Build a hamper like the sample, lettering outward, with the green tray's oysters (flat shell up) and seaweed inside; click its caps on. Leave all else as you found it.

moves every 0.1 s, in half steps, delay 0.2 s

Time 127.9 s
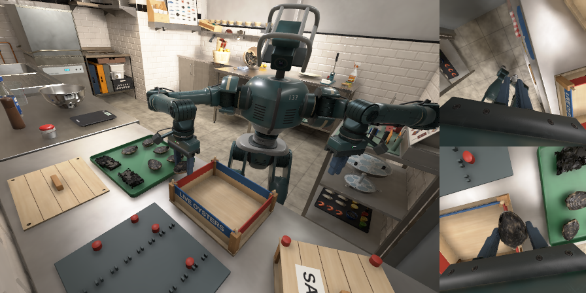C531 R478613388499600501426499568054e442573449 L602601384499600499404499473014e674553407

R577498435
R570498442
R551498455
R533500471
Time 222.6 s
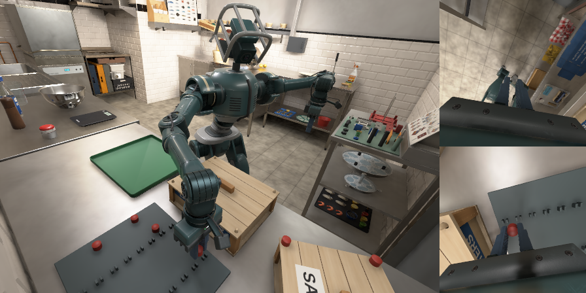C531 R496624328500600500433500425021e468575397 L613601466500600499450499413014e648553533

R566446528
R559452525
R544464517
R531478511
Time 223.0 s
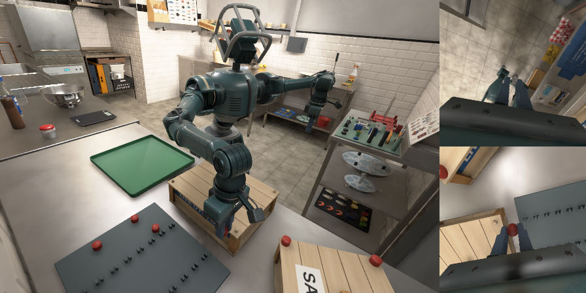C531 R511612333500600500433500425021e473571396 L613601466500600499450499413014e648553533

R514490504
hold
R500500500
hold
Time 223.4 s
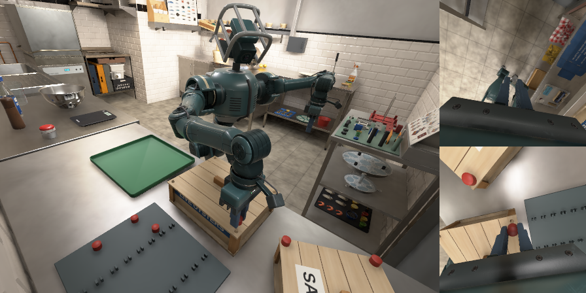C531 R516608335500600500433500425021e476569396 L613601466500600499450499413014e648553533

hold
R502520498
R502538498
R502538498
R500526500
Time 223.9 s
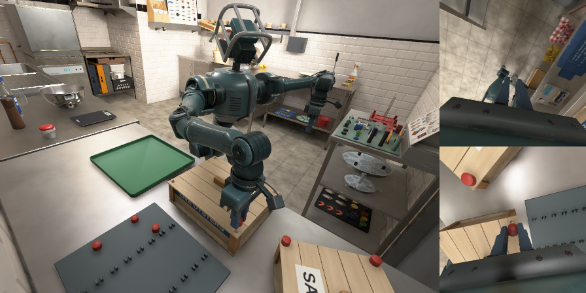C531 R517611335500600500433500425021e476571396 L613601466500600499450499413014e648553533

R500522500
R500522500
R502522498
R502524498
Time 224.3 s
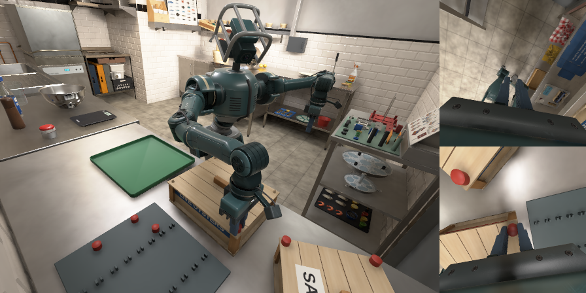C531 R517616335500600500433500425021e475573396 L613601466500600499450499413014e648553533

R502518498
R502522498
R502524498
hold
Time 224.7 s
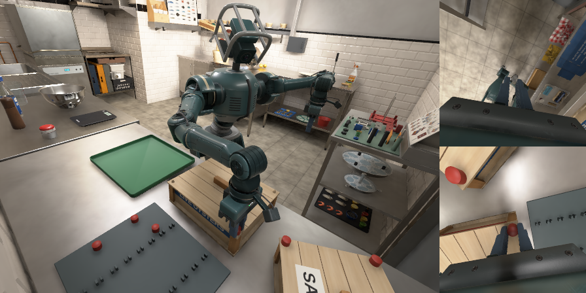C531 R517617335500600500433500425021e475574396 L613601466500600499450499413014e648553533

R502524498502500500500
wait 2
R502510498
R502498498
R502496498
hold
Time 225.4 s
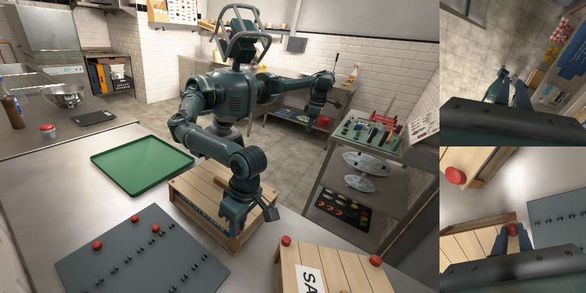C531 R517618335500600500433500426021e475574396 L613601466500600499450499413014e648553533

hold
hold
R502496498500500500514
hold
hold
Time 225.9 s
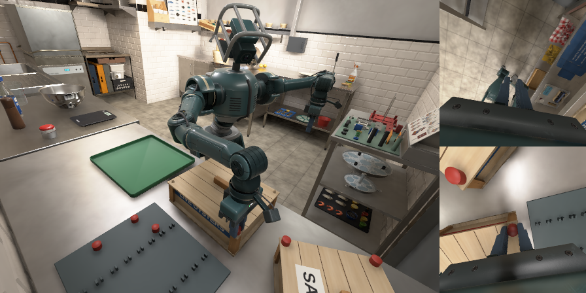C531 R517617335500600500433500426021e475574396 L613601466500600499450499413014e648553533

hold
hold
hold
R500484500
R496470501
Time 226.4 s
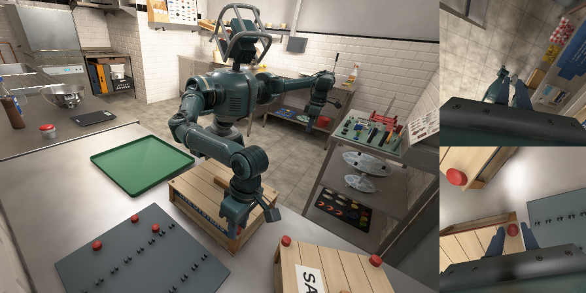C531 R517617335500600500433500426035e475574396 L613601466500600499450499413014e648553533

R473464506
R446468510500500500503
R419480514
R406492520
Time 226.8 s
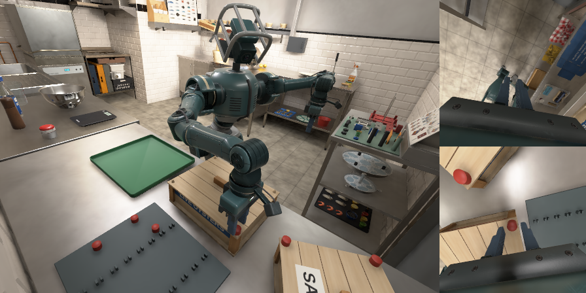C531 R513611336500600500433500425035e470571397 L613601466500600499450499413014e648553533

R400500521
R400500521500502500505
R400502521
R402502521
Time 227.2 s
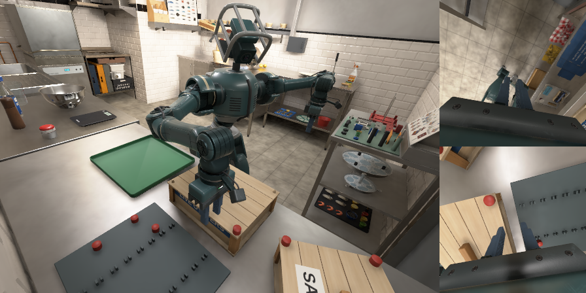C531 R494609340500600500433500426040e450573401 L613601466500600499450499413014e648553533

R402506521
R404512520
R412530517
R429548513502500500503
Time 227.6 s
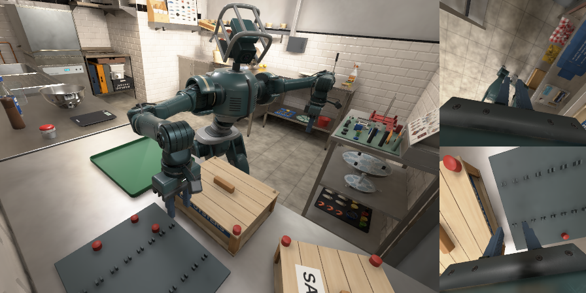C531 R473610345500600500433500426040e434573409 L613601466500600499450499413014e648553533

R452566511
R473570506
R488558502
R496540501
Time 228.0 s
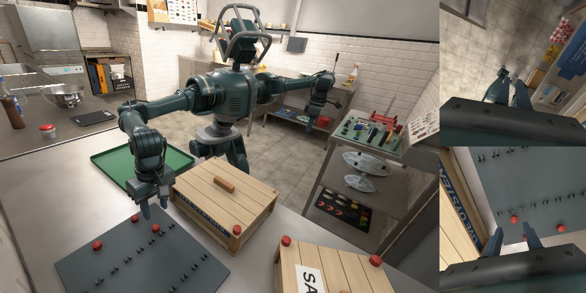C531 R460621348500600501433501426043e427575415 L613601466500600499450499413014e648553533

R500520500
R500506500
hold
hold
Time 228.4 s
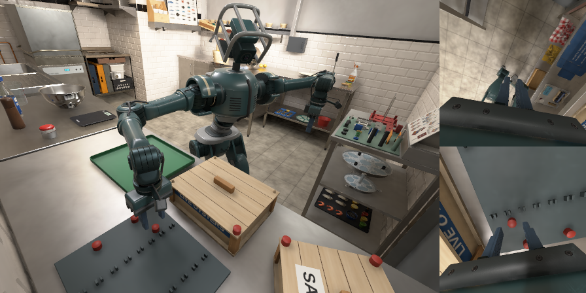C531 R458628348500600500433500426043e426576416 L613601466500600499450499413014e648553533

hold
R502510502500500500493
R502522502500500500490
R502532502
R502534500
R502530502
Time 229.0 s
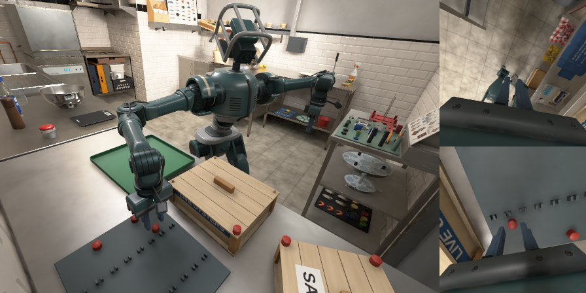C531 R459632349500600500432500426033e426576416 L613601466500600499450499413014e648553533

R500524500
R500514500
hold
hold
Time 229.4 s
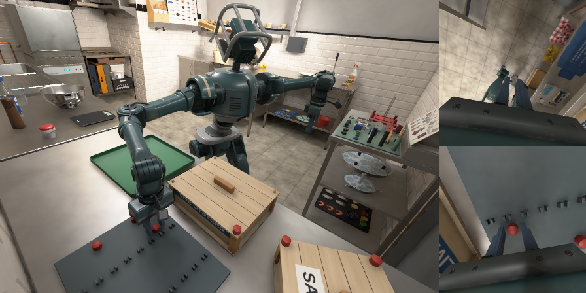C531 R459637349500600500433500426033e426577416 L613601466500600499450499413014e648553533

R500500500500500500468
hold
hold
hold
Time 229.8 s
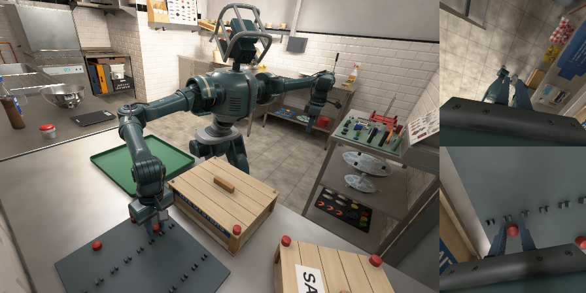C531 R459637349500600500433500426022e426577416 L613601466500600499450499413014e648553533

hold
hold
R500482500
R500462500
R498438500
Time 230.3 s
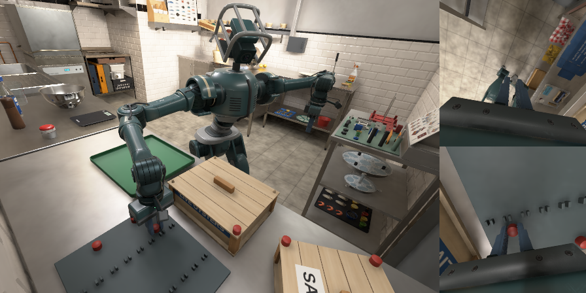C531 R459636349500600501433500426021e426577416 L613601466500600499450499413014e648553533

R500424500
R512418504
R531426509
R560450517
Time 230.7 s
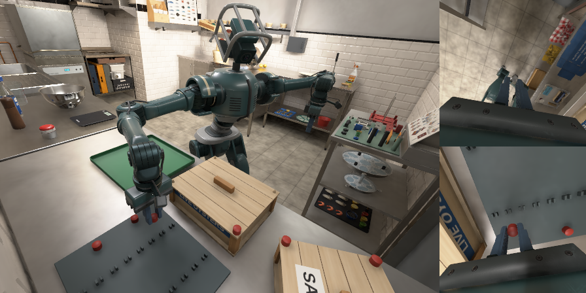C531 R460621349500600500432501426021e426575416 L613601466500600499450499413014e648553533

R587476526e523494479
R600490532500500500500
R602490532
R602490532
